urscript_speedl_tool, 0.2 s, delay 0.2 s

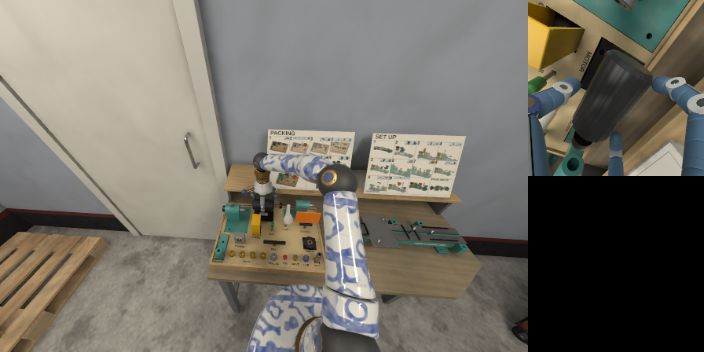R -2 679 566, 2 100 2, 6 -2 100, 92, tips 0 -54 147, 47 27 147, -47 27 147. Base. Head 4 42. Camera 812, 0 67 74, 100 0 0

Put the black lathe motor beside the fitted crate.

speedl(in_tool([-0.134, -0.061, -0.165, 0.00, 0.00, 0.00]), a=5)
rq_move(80)
set_thumb([0.000, -0.019, 0.000])
set_index([0.016, 0.010, 0.000])
set_middle([-0.014, 0.009, 0.002])
set_base([0.000, 0.000, 0.00])
set_head([0.00, 0.00])
